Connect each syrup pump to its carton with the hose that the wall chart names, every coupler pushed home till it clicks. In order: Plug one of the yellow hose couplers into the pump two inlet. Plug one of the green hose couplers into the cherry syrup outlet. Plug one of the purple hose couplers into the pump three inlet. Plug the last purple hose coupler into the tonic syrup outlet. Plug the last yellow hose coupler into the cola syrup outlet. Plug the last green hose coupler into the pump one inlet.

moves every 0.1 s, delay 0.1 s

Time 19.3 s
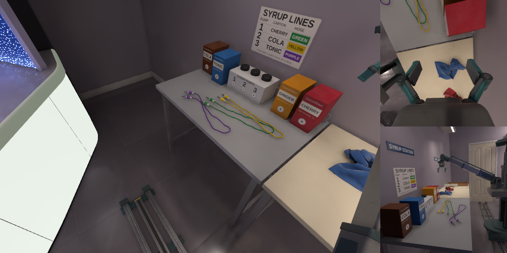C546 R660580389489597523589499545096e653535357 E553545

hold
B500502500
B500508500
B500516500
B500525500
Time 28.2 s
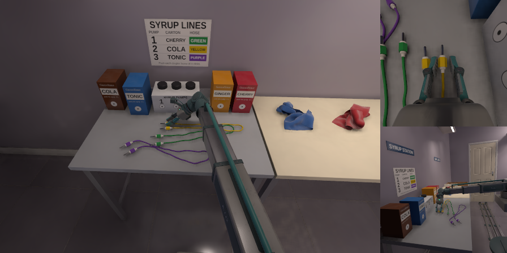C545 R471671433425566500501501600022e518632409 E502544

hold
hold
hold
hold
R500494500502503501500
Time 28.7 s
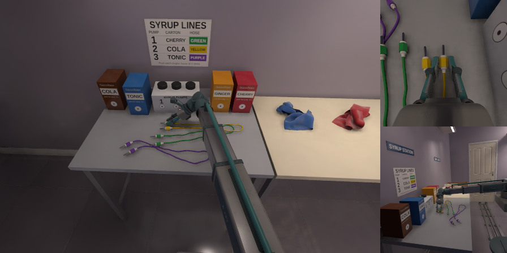C545 R471671433425566500501501600019e518632409 E502544

R500488501504506503500
R500486501507511505500
R501487501510515507500
R501489501511518509500
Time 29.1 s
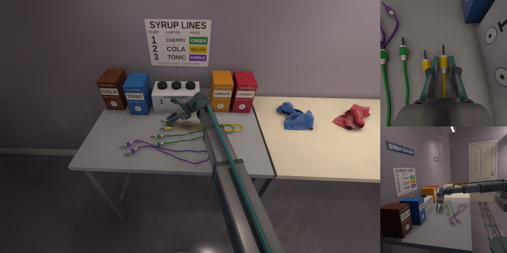C545 R471667434423563510509496600019e519631405 E502544

R501490502512520510500
R501490502511520511500
R502491502511520511500
R502490502511519511500
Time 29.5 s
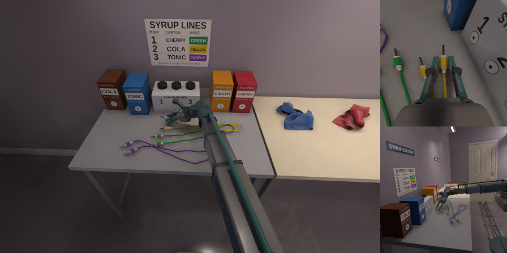C545 R471664434421551535532485594019e520633392 E502544

R502491501511519511500
R502491501511519512500
R502491501511520512500
R503491501510520512500
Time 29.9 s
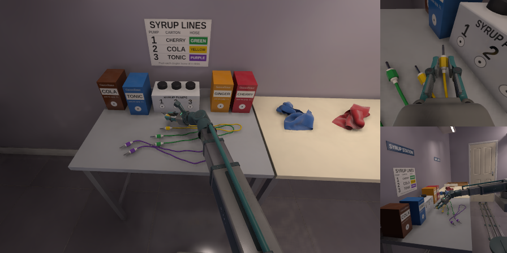C545 R472661435426535557554480582019e519638379 E502544

R504492501509520511500
R504491501508521510500
R504492501507522510500
R504492501505523509500
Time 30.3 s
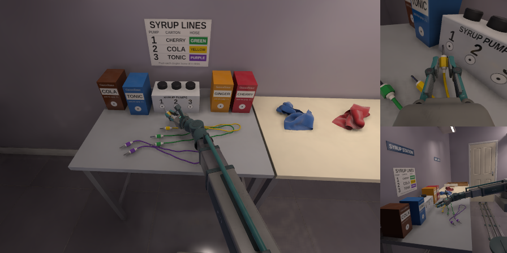C545 R473658435438519576574480565019e515643369 E502544

R505493501503523507500
R506494501498523505500
R508495501494524504500
R508497501492523504500
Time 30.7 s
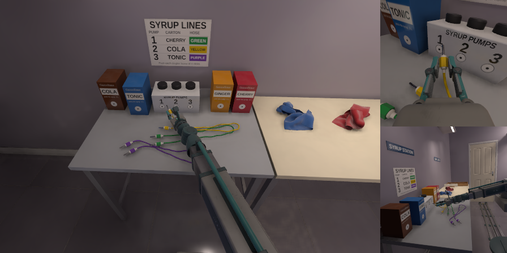C545 R475655436459513590589485542019e507644362 E502544

R509500501490522503500
R508503501487520502500
R507506501483518501500
R505508501480515501500
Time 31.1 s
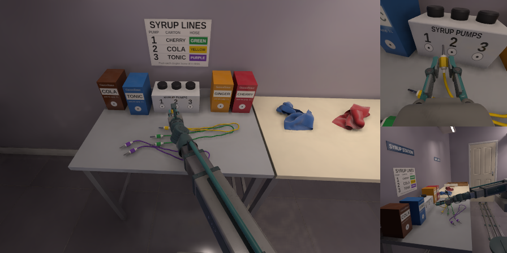C545 R478655436483523596598492520019e498640359 E502544

R504509502479513502500
R503510502478511502500
R502510503477510502500
R502508504478508502500
